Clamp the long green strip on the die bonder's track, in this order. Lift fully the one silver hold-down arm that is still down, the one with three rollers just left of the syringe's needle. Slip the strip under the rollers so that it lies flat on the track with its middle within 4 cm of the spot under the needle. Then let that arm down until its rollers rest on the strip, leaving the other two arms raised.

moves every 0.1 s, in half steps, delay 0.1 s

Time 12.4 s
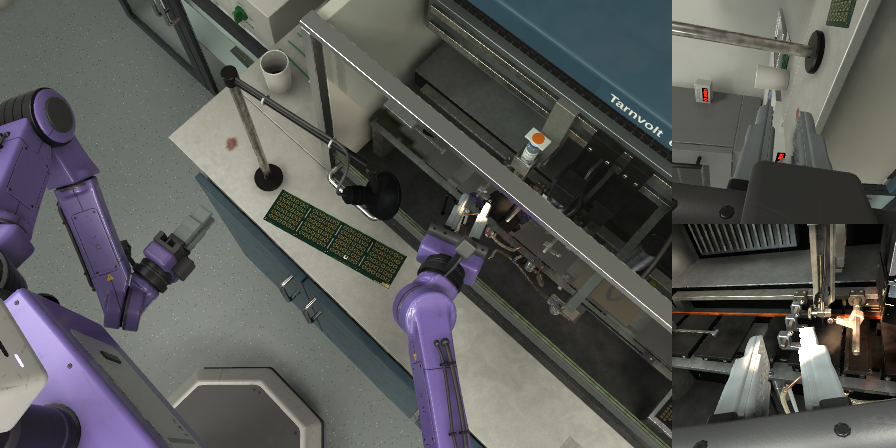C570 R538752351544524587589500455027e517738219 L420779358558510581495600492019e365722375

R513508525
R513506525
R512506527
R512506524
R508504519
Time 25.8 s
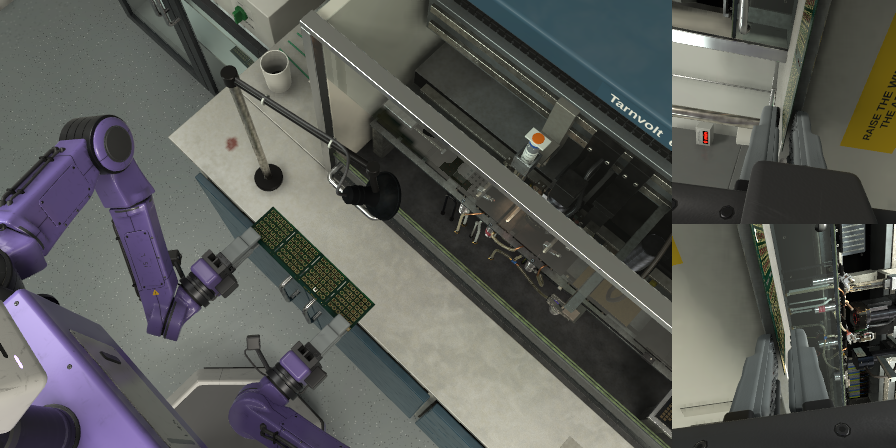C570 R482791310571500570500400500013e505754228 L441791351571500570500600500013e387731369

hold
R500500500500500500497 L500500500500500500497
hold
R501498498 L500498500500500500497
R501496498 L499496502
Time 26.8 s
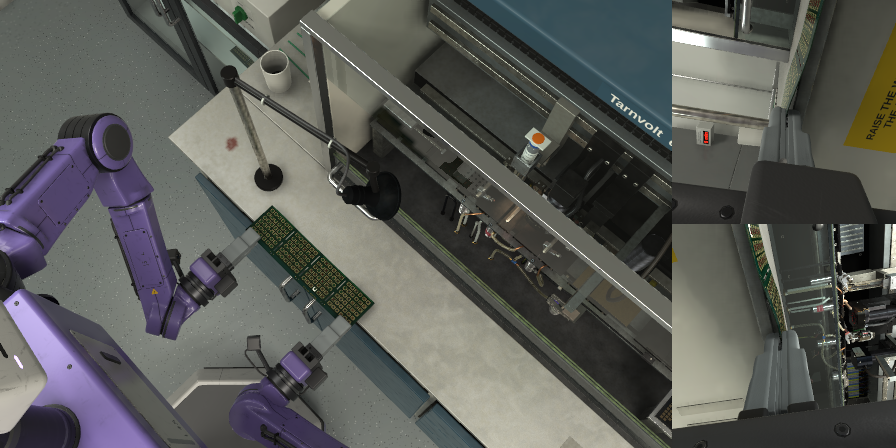C570 R483790309571500570500400500001e506753227 L441790351571500570500600500000e386730370

hold
hold
hold
R501500498 L499500502
R502500497 L498500503
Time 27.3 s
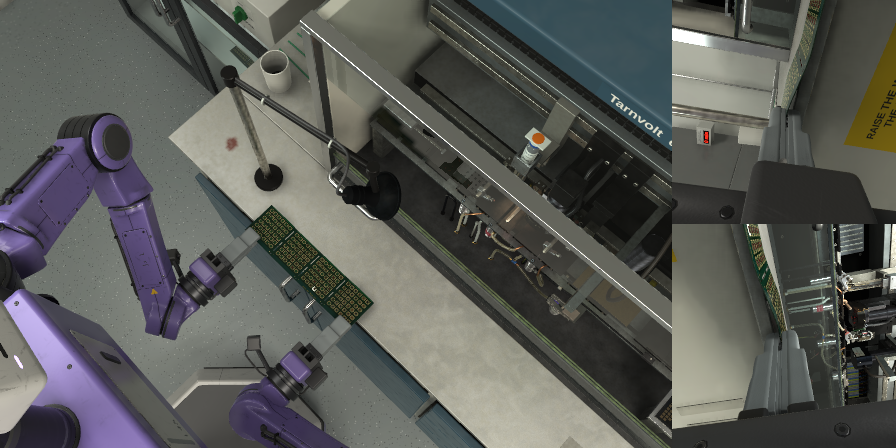C570 R483790309571500570500400500001e506753227 L441790351571500570500600500000e386730370

hold
hold
hold
hold
R495502506500500500514
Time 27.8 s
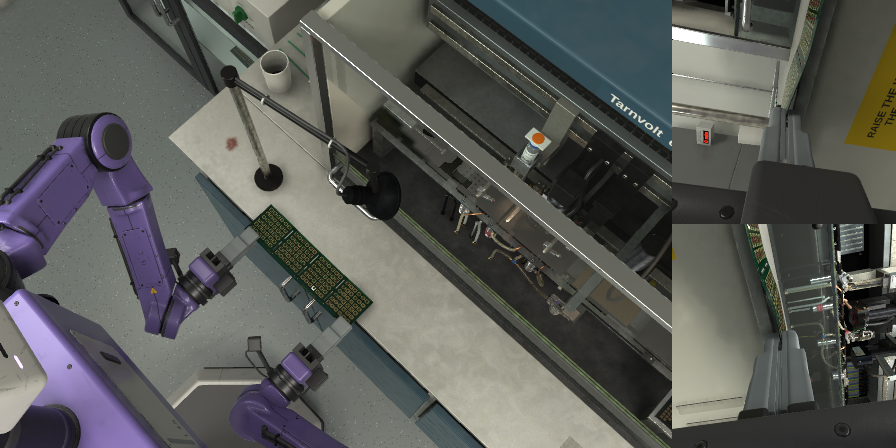C570 R483790309571500570500400500001e506753227 L441790352571500570500600500000e386730370

R490504510
R490504510
hold
hold
hold
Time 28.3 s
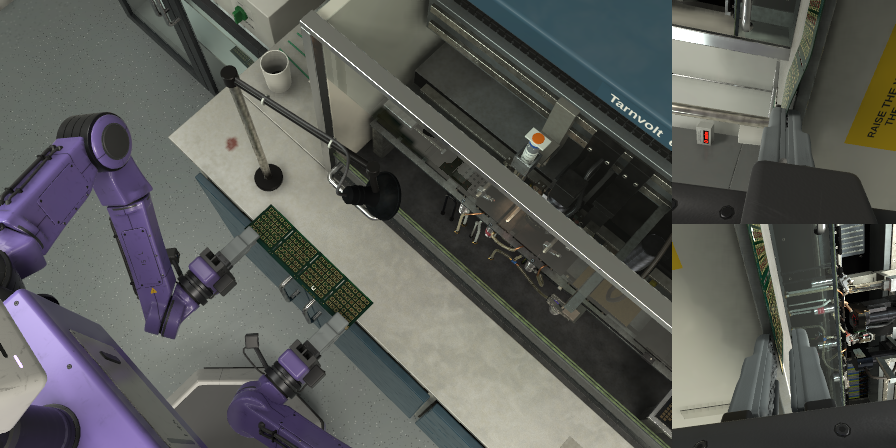C570 R482790310571500570500400500015e505754228 L441790352571500570500600500000e386730370

R500500500500500500485
hold
hold
hold
hold
R502498497
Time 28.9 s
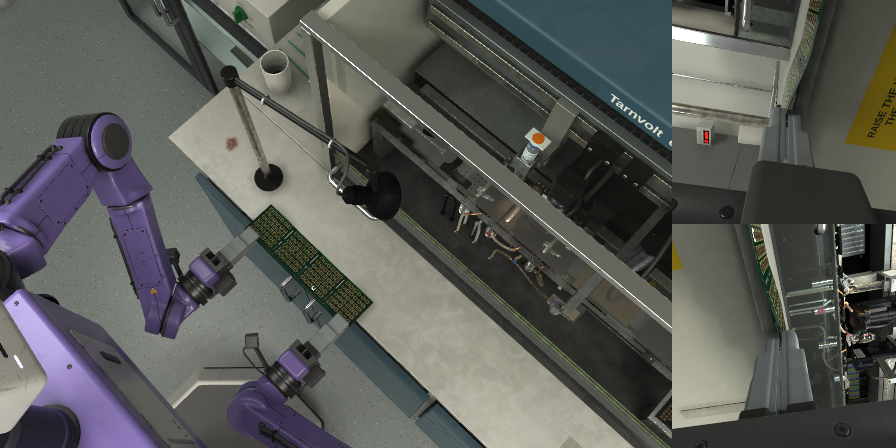C570 R482790310571500570500400500000e505754228 L441790352571500570500600500000e386730370

R505494494
hold
hold
L499500502
hold
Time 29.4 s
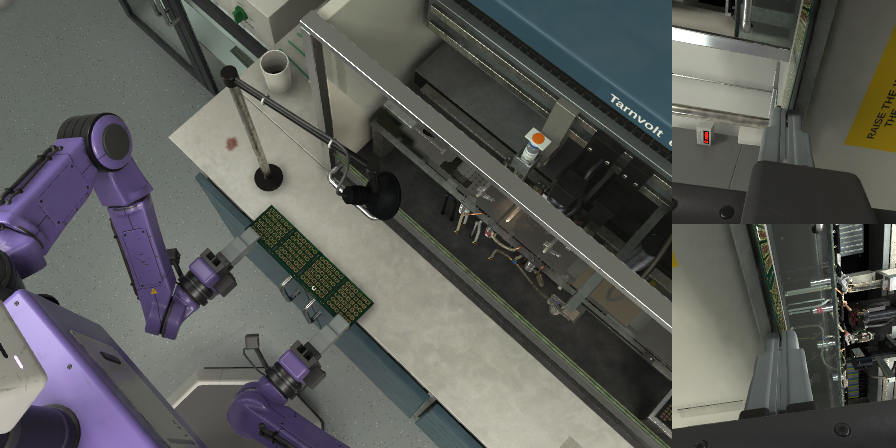C570 R482790310571500570500400500000e505753228 L441790351571500570500600500000e386730370

hold
R517488491 L512488494
R533476483 L528474486
R556458473 L551456476
R572446465 L567444469
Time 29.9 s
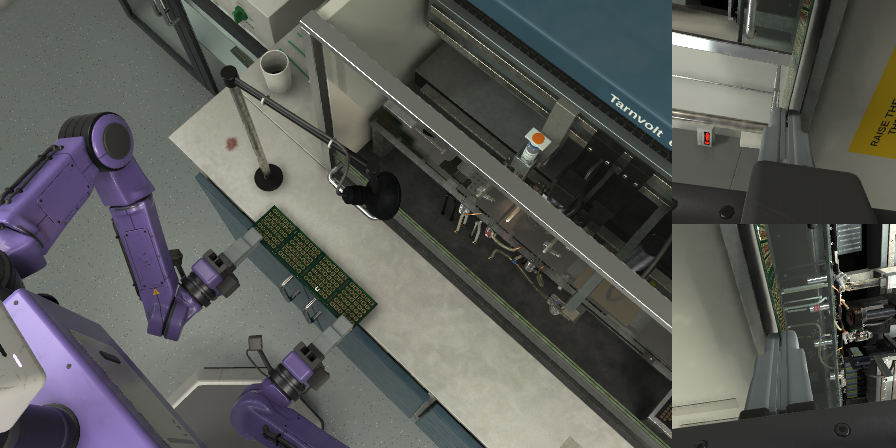C570 R486787308571500571500400500000e509750225 L445787350571500570500600500000e388729369

R583436458e554426430 L578436461
R590432456500500500500e549418419 L583432458
R593432455 L587432459
R596434458 L591434461500500500500
R602440460 L597440463
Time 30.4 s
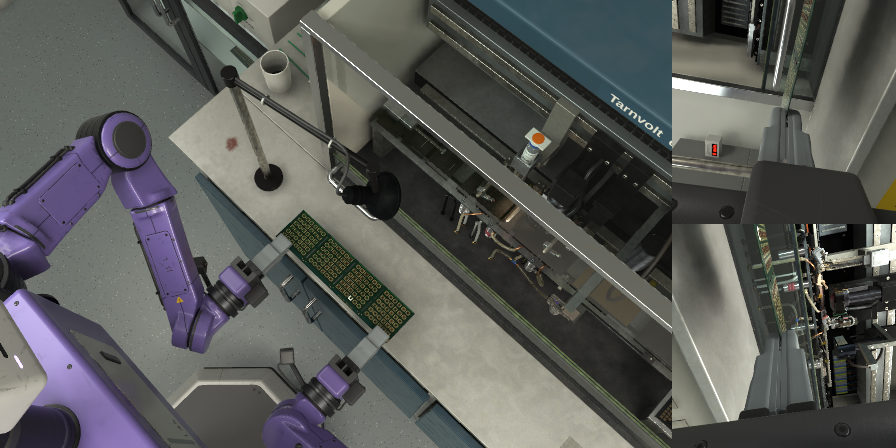C570 R501775301570500571500400500000e517738214 L459775343571500571500600500000e395726367

R607444463 L601444467
R611448464 L606450468
R611450467 L606450471
R613454468 L608452472
R612456476 L609456480
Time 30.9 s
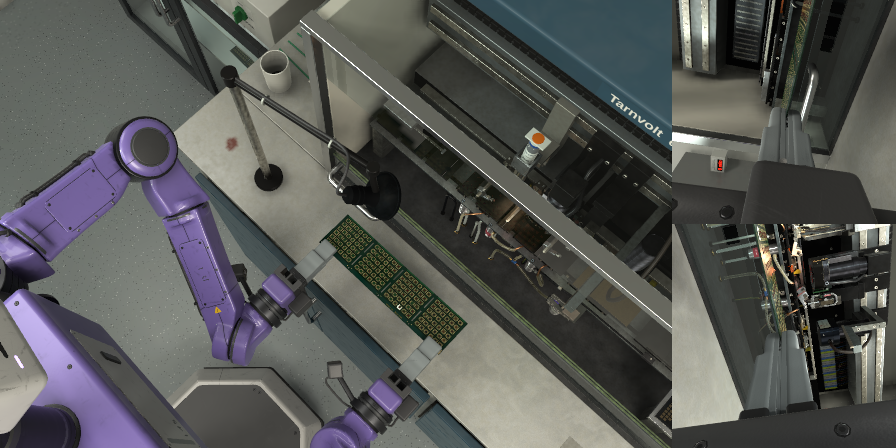C570 R524764294569500572500400500000e519718193 L482764336571500571500600500000e411718359

R613464494 L608464497
R613472517 L608470520
R607482545e511488516 L600482547499500502500
R600490564499504502500 L594490568
R591496572 L585496576
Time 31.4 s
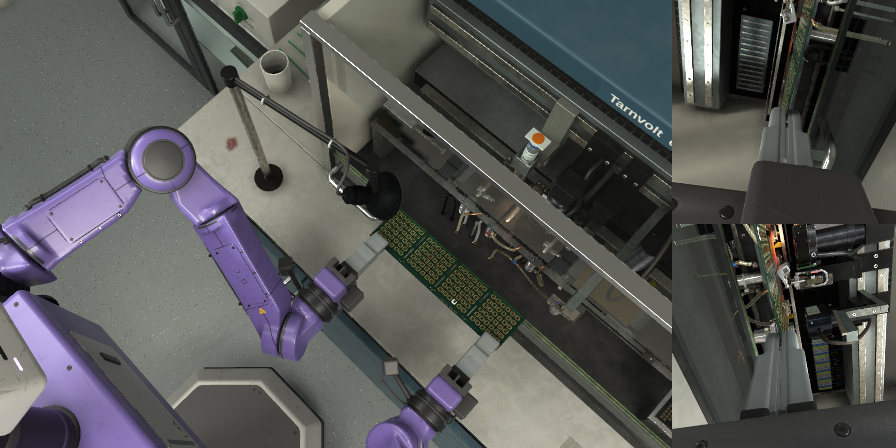C570 R543759297569500572500400500000e518713188 L501759339571500571500600500000e420709352

R582498571 L577500574
R568498560 L562500563
R551500545499504502500 L546500548499498502500
R532498527 L527498531
R517498513 L512498517
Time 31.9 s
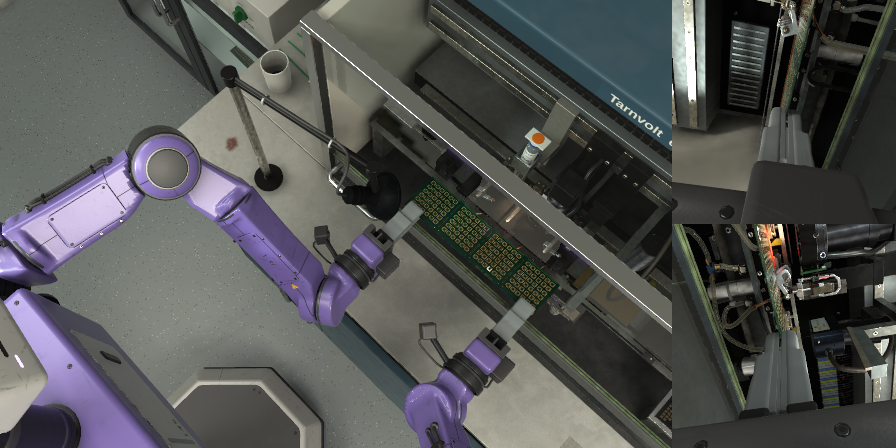C570 R557759310569501572501400501000e522713200 L516759352571501570500600499000e424703348

hold
hold
hold
hold
R506500502 L501502506
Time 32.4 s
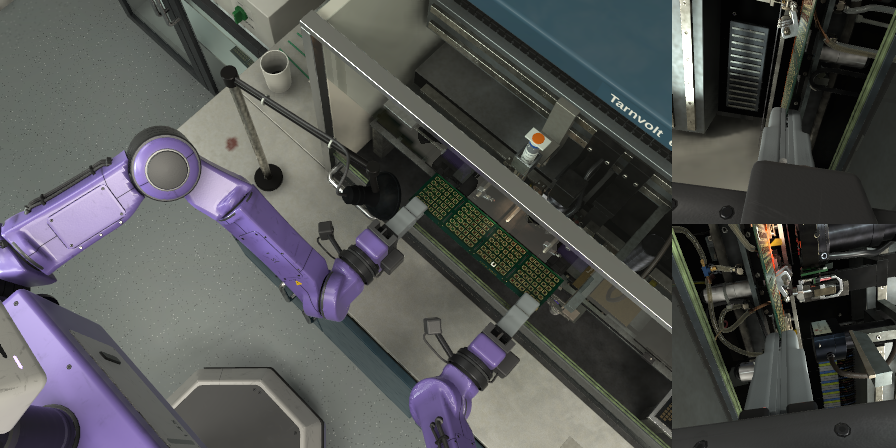C570 R558759311569502572501400501000e522713200 L516759352571501570500600499000e424703348

R509502505 L504502508499498502500
R512502507 L506504512
R511504509 L506504512
R512506507 L504506511
R509508505 L504508508
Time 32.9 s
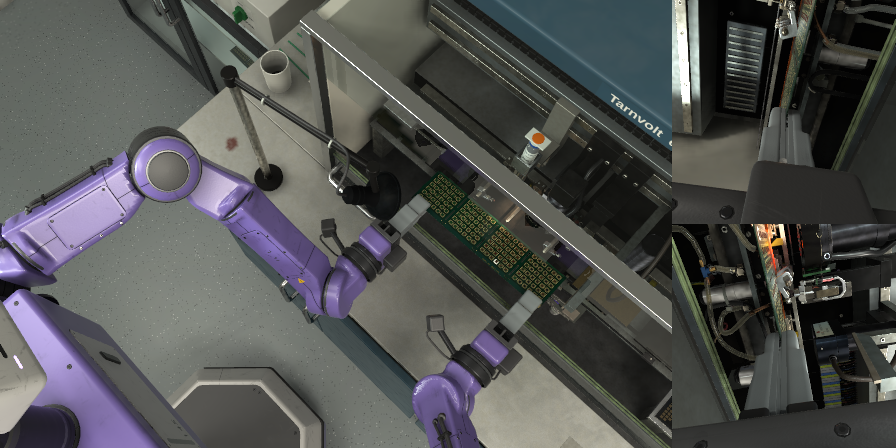C570 R559759312569502572501400501000e523713202 L517759354571502570499600498000e424702347

R508508503 L502508507
R506506502 L501508506
R508504503 L502506507
R511502506 L505504509e499508502
R512502507 L507502510
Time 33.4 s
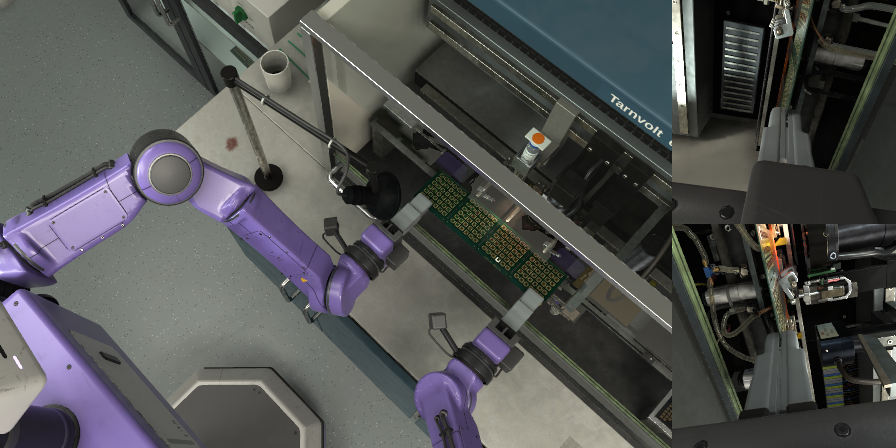C570 R560760313569501572501400501000e523714204 L519760355571502570499600499000e425704347

R514500508 L509502512
R515500509 L509502515
R515500509 L509502515
R515500509 L509502515
R515500509 L509502515
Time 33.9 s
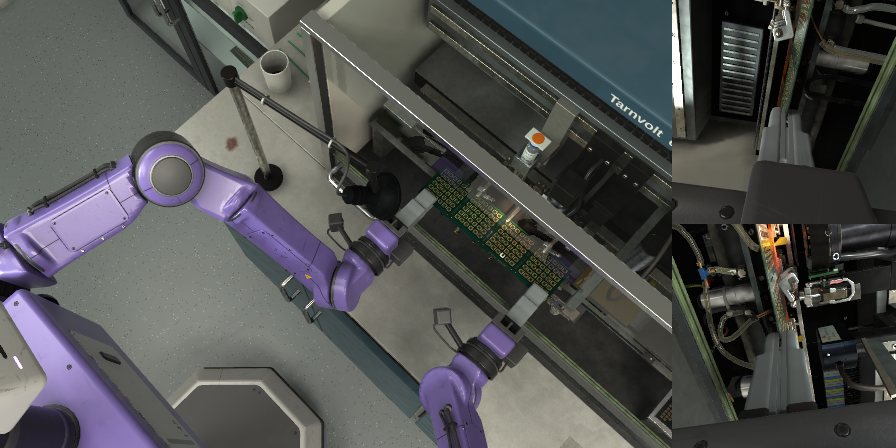C570 R562760316569501572501400501000e523714206 L521760357571502570499600499000e425704346

R514500511 L509502515
R514500511 L509502515
R514500511 L509502515
R515500509 L509502515
R514502508 L509502512
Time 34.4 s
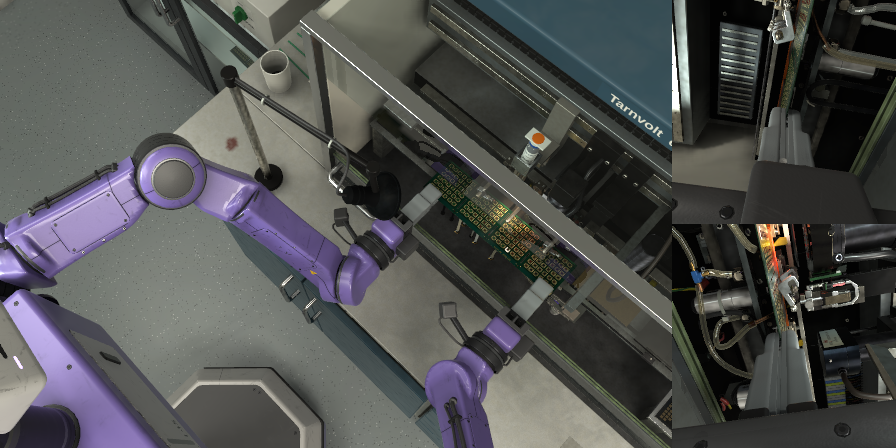C570 R564760318569501572501400501000e524714207 L523760359571502570499600499000e425704346

R514502508 L507502513
R514502508 L507502513
R514500508 L507502513
R512500507 L507502510
hold
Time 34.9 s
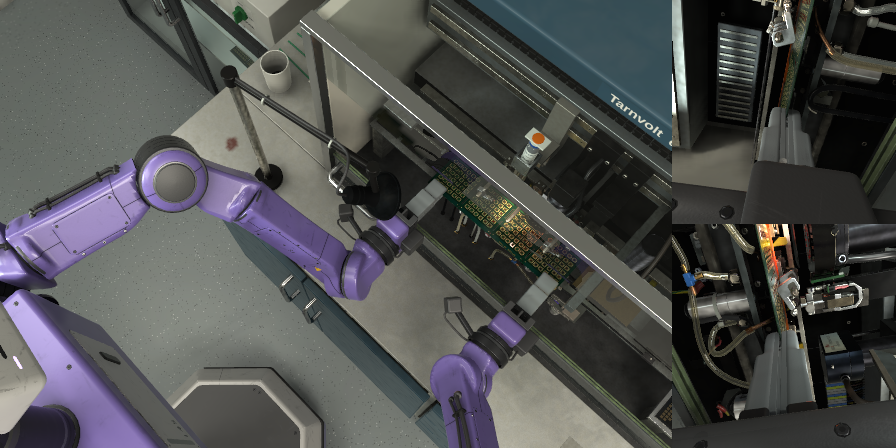C570 R566760320569501572501400501000e524714210 L525760361571502570499600499000e426705345

hold
L498502503
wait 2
R500500500 L499500502
R499498502500504500510 L500498500500498500510
R499498502500504500509 L500498500500498500509
hold
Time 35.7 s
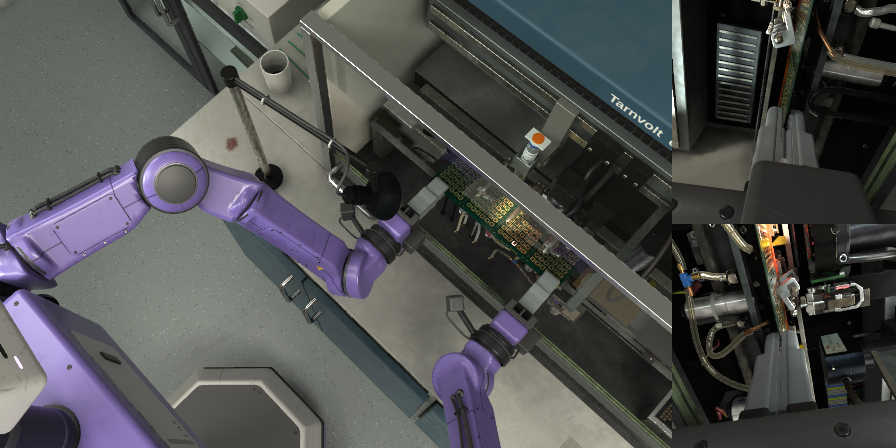C570 R567760320570501572501400501008e524714210 L525760362571502570499600499010e426705344

hold
L498502499
R492500494 L492500491
R485500486 L484500485
R479500479 L479498481
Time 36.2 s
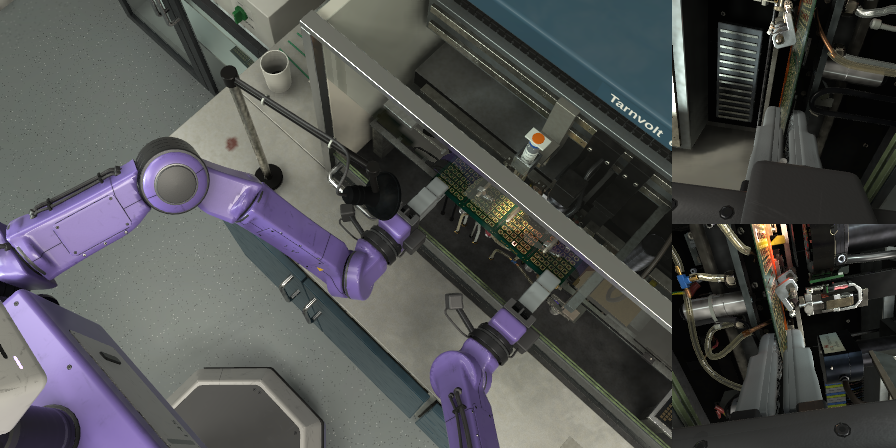C570 R567760320570501571501400501008e524714211 L525760361570502571499600499008e426705344

R477498477499500502500 L479498479499500502500
R484496485490500510500e498494483 L485496486490500510500e489478514
R495492494480500520500e498478473 L492494494481500521500e485464519
R500488500471500528500 L499490502472500529500
R502488504470500530500 L503488502471500531500
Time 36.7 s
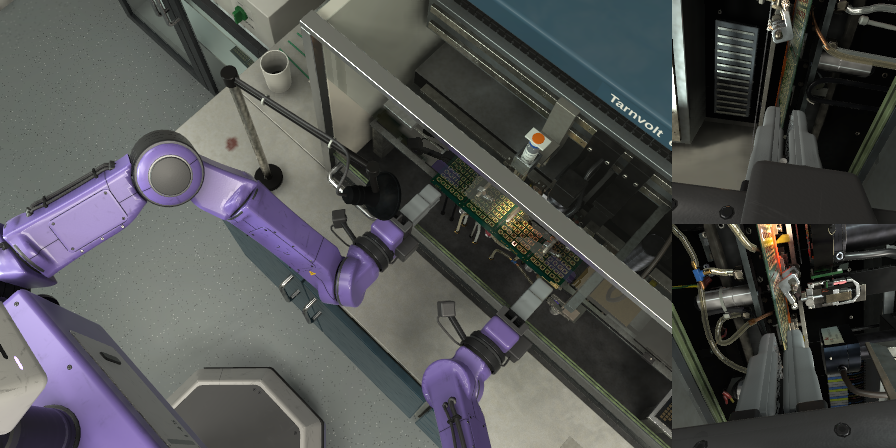C570 R563760317571508570505400505008e524712206 L522760358570508571495600494008e425702346

R504490508477500523500 L506490505477502523500
R507494510 L511494509
R513498515 L516498515
R518498519 L521500519
R521498521 L520498520
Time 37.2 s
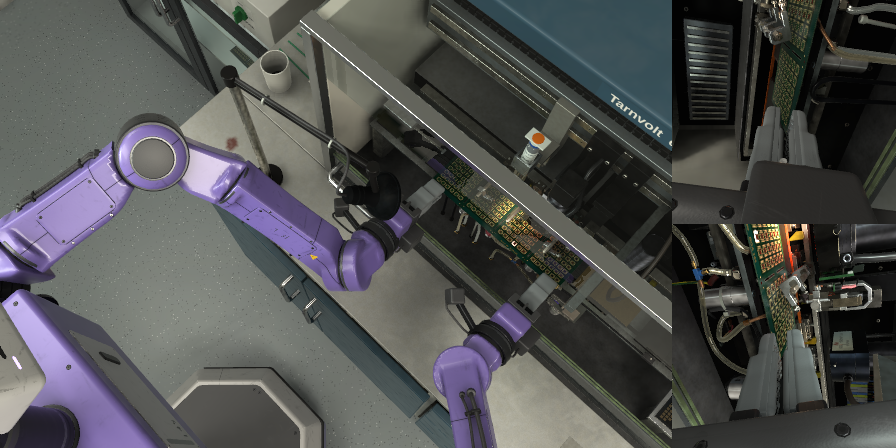C570 R565758318568527568519404519008e524707205 L523758359568527568481596481008e422695348

R520496520 L518496519
R517496518 L517494518
R515494514 L516494515
R510496513 L511496511
R510498510 L508498509
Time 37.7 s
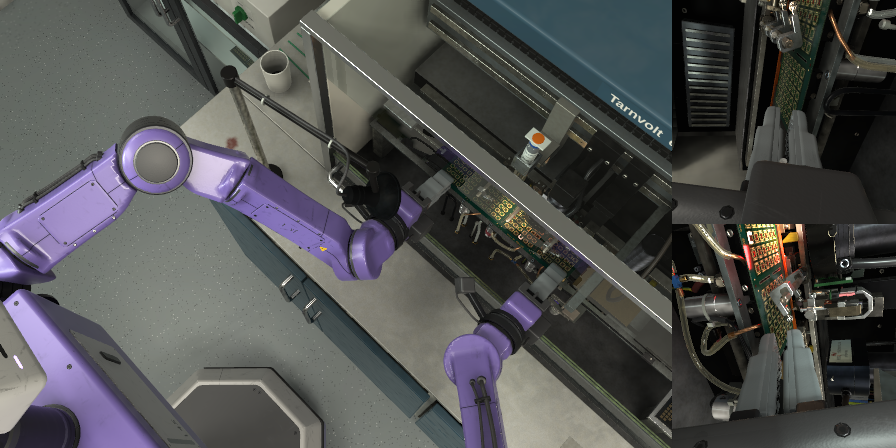C570 R569757322568527568519404519008e524706210 L527757363568527568480596481008e424696347

hold
hold
hold
hold
hold
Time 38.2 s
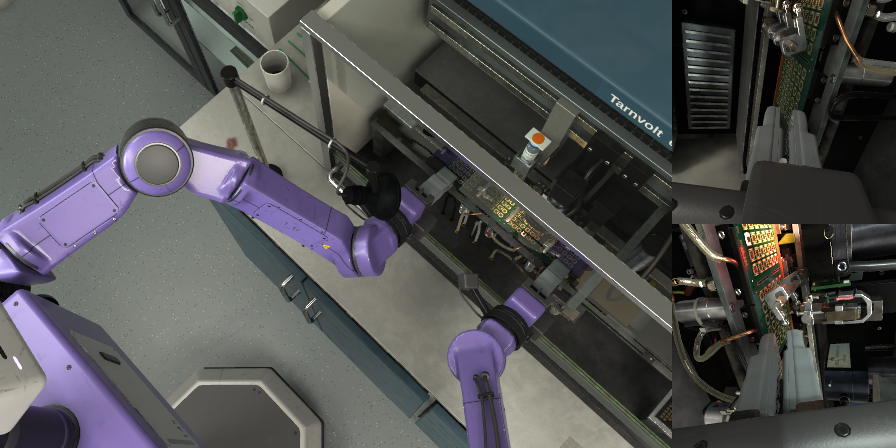C570 R569757323568527568519404519008e524706210 L528757364568527568480596481008e424696347

R498498499 L500498500
R496496495 L497496498
R484496485 L487496487
R470496474502500504503 L473498476500500500503e491494511
R450496477509498512500 L455498470501500498500
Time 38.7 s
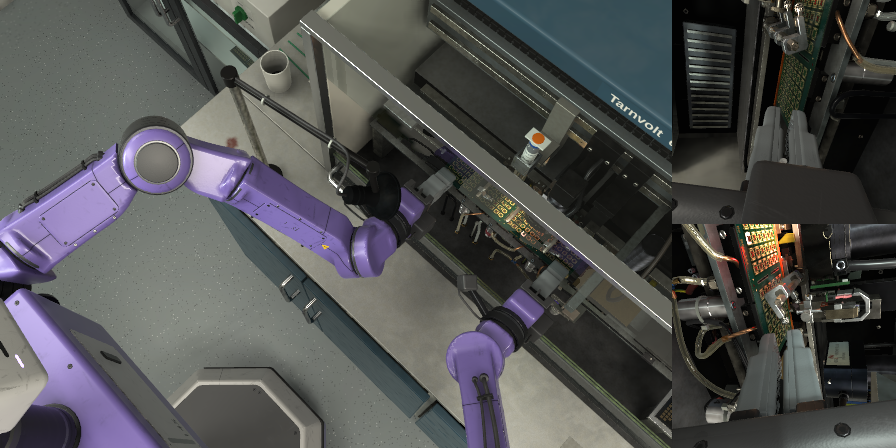C570 R568757322568527568519404519008e524706209 L527757363568527568480596481008e423695347

R436494491520496523509 L438496472502500497508
R420492519536496538500 L422494480505500494500
R409492546550496553506 L409496488506498492508
R406490566557498564500 L401496494507498490500e458484541
R411486580556502568500 L397494496509500492507e458492541
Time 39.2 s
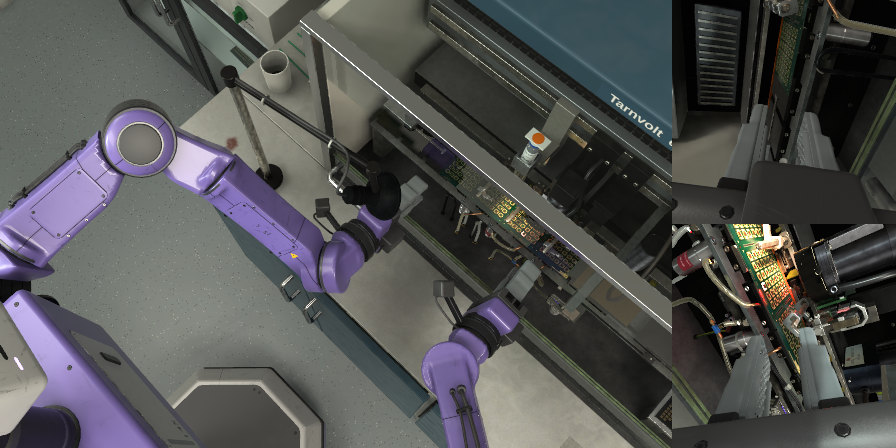C570 R554756324560528575541409501026e524707205 L513756358569524569483597483027e419692352

R425486591550508566500 L397494496509500492500
R437484598541514565500e505522579 L400494496509500492504
R449486602534518561500e500524591 L414496497508500493500
R457486601526520558500 L434496497506500492500
R471492584520516546500 L460498499
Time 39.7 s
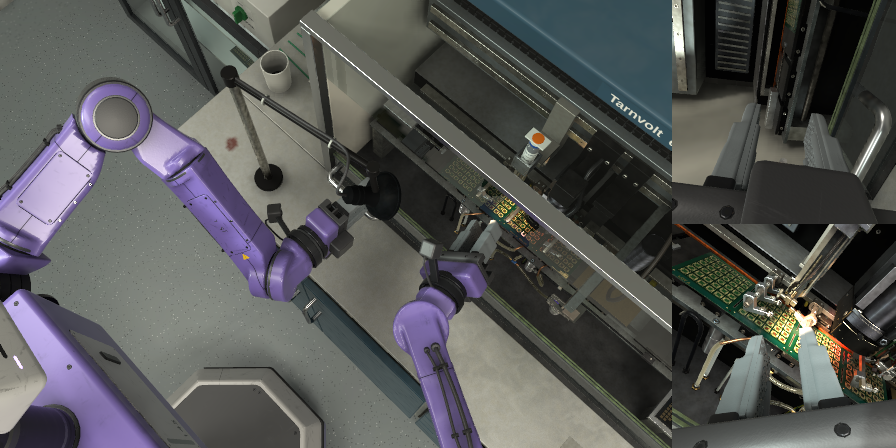C570 R540753342554529579574440472026e525712217 L494755357570516569488599489038e410690360

R481496564514512534500
R493500545510508520500 L493500500
R502502534506504512500
R509506527
R513508525
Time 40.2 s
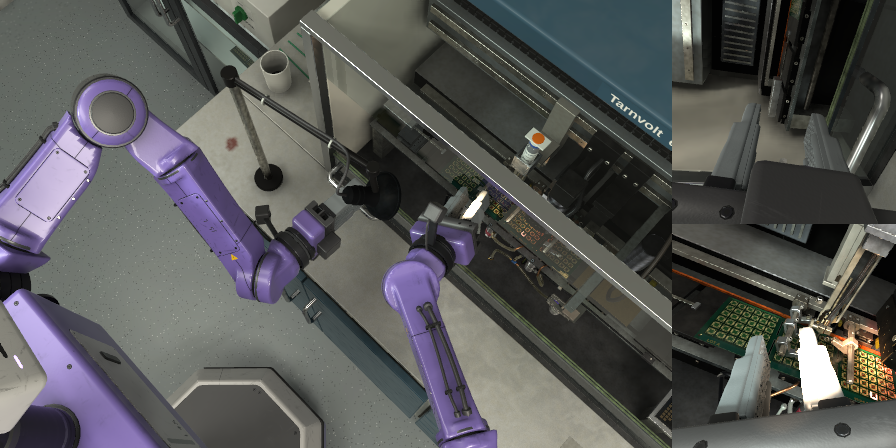C570 R538753354553533578582458462026e523715231 L491755357570514570490599490038e408690362

R513508523
R513508520
R510506513
hold
hold
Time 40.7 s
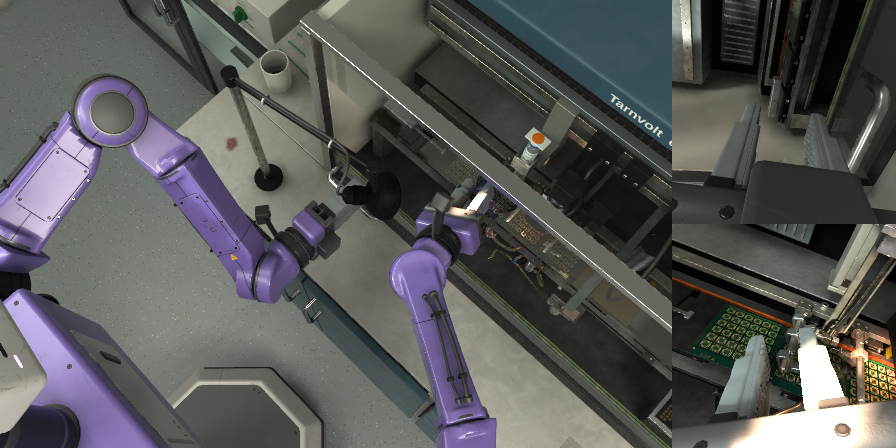C570 R540754358553533578583459462026e522715234 L490755357570514570490599490038e408690362

hold
hold
R500500500500500500494
hold
R500500500500500500494
hold
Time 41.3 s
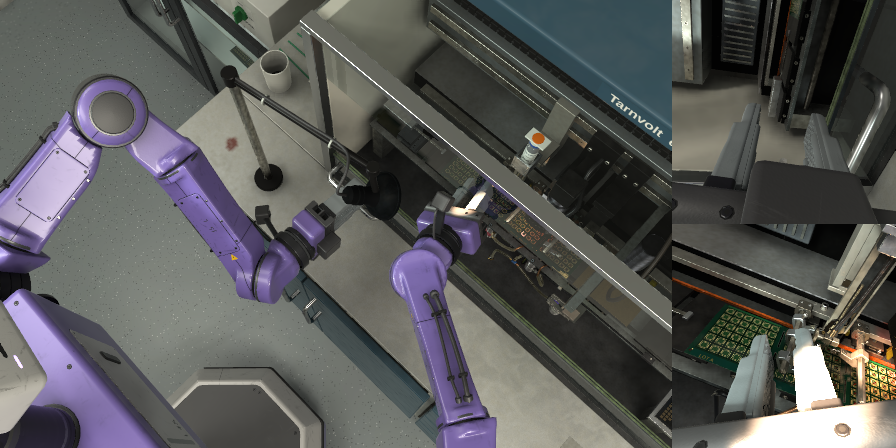C570 R540754358553533578583459462016e522716234 L490755357570514570490599490038e408690362

R500498500500500500494
hold
R501498498505500504500
R501498498515500514500
R502496497523500523500
R502496497528502526500
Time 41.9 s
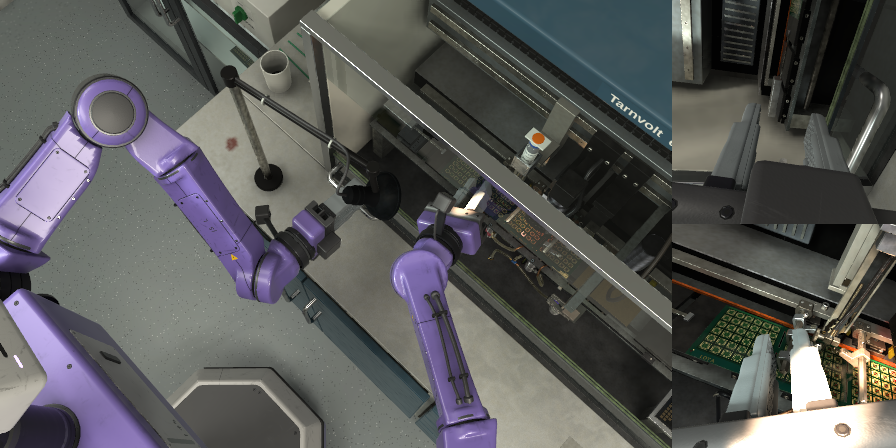C570 R540754358551532579584464460016e522717233 L490755357570514570490599490038e408690362

R502496497530502530500
R502498497530502530500
R502498497528500526500
R502498497524500524500
R502498497521500519500
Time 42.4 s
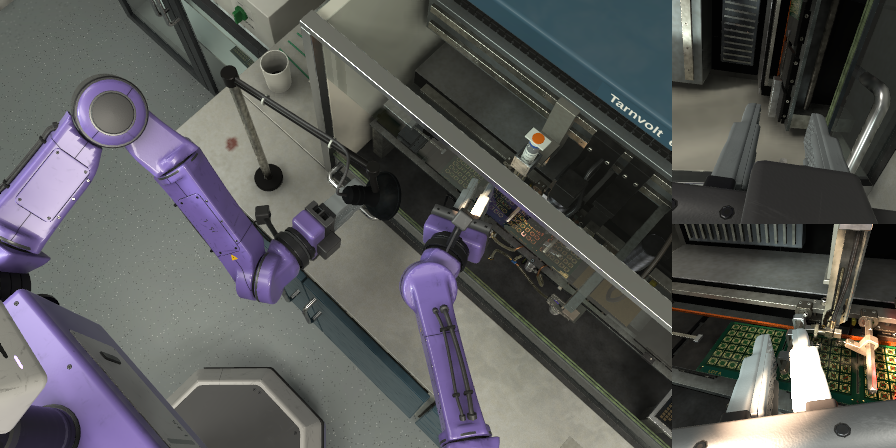C570 R541754357546526585589490455016e521724228 L491755357570514570490599490038e408690362

R501498498516500515500
R501498498510500510500
hold
hold
hold
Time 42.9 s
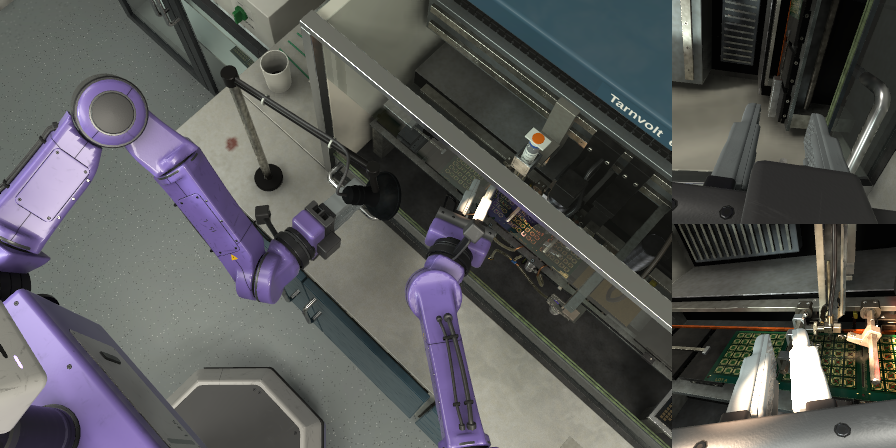C570 R541754357544522587589502455016e521726227 L490755357570514570490599490038e408690362

hold
R500498500500500500510
hold
hold
hold
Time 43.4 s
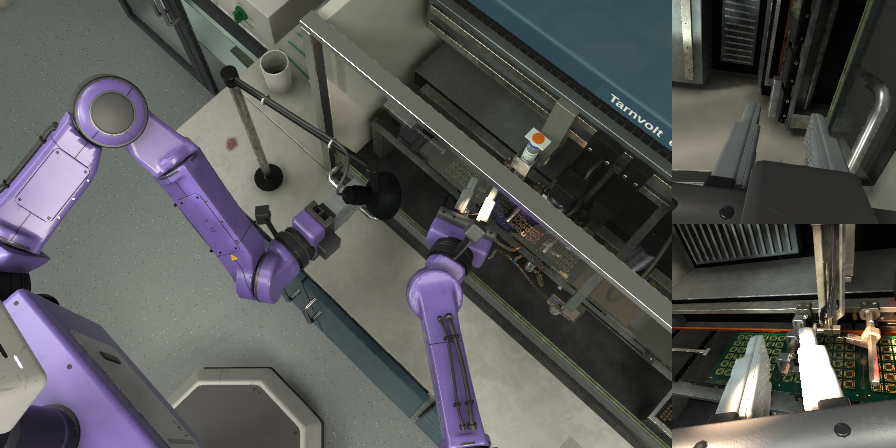C570 R541753357544522587589502455026e521726227 L490755357570514570490599490038e408690362

R495498491
R487494475
R479488456500500500504
R473486436497500500500
R470486421496500502510
R468490410493500502500
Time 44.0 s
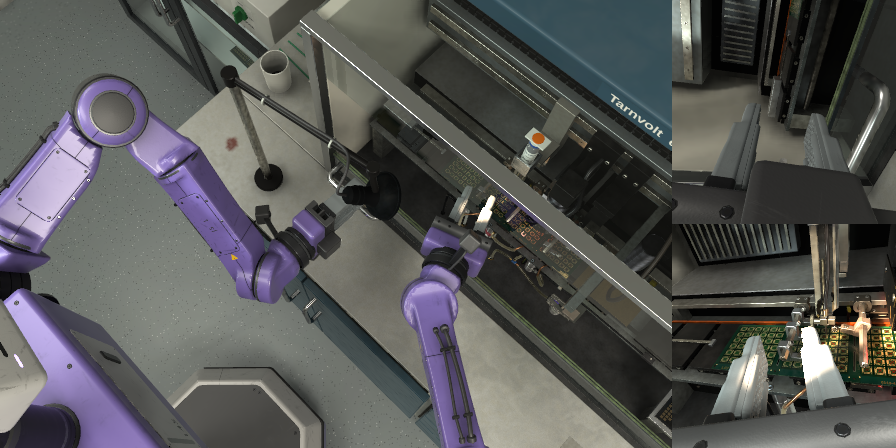C570 R538752350544523587589501455037e522724218 L491755357570514570490599490038e408690362

R469492406490500503506
R469494403490500503500
R472496412490500503503
R478496427490500503500e490484434
R483498449e491490453
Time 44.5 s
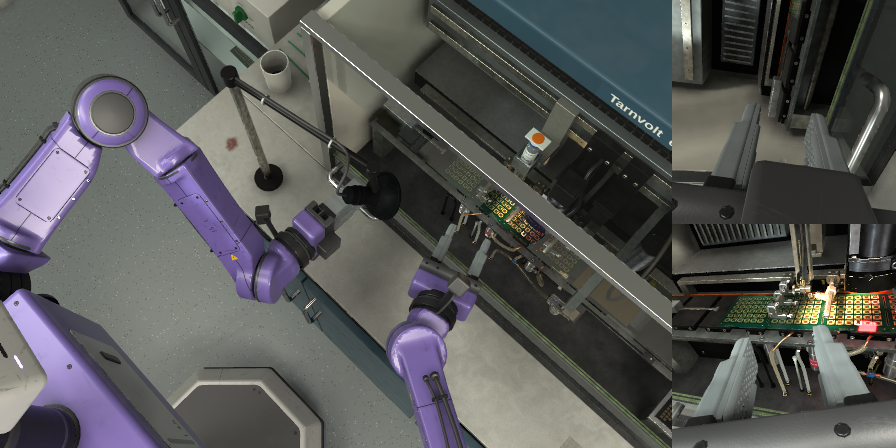C570 R532750332543529585589500455046e522719202 L491755357570514570491599490038e408690362

hold
hold
hold
hold
hold
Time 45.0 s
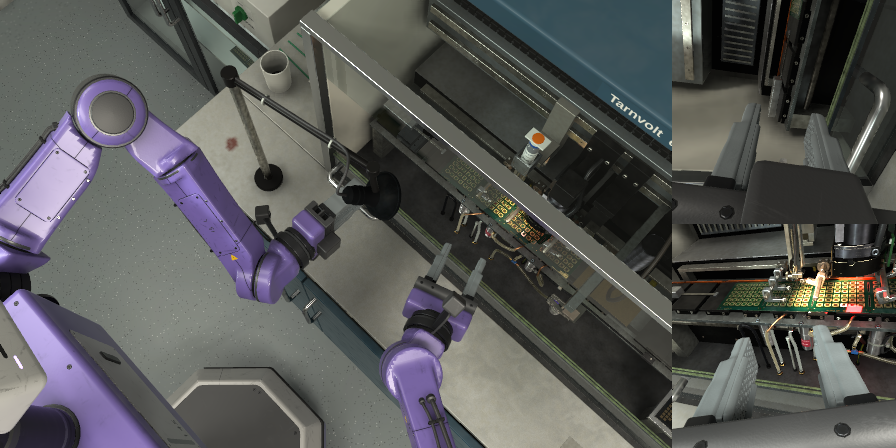C570 R531750327543531585589500455046e521718199 L490755357570514570490599490038e408690362

hold
hold
hold
hold
hold
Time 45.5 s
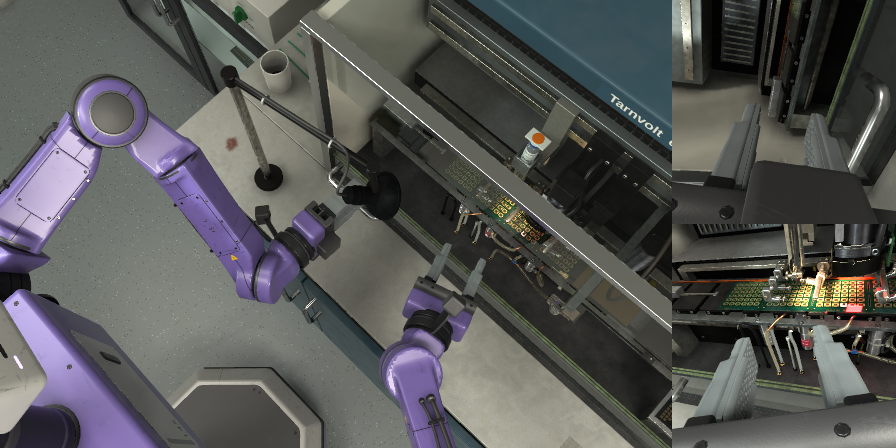C570 R531750327543531585589500455046e521718199 L490755357570514570490599490038e408690362

hold
hold
hold
hold
hold
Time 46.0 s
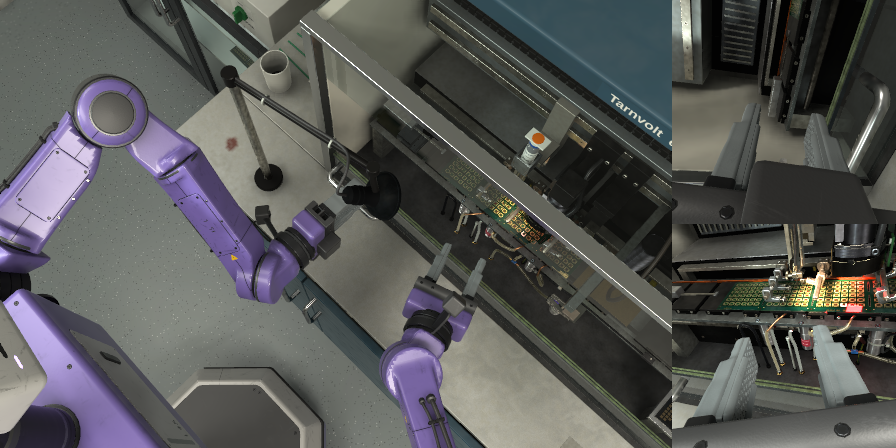C570 R531750327543531585589500455046e521718199 L490755357570514570490599490038e408690362

done
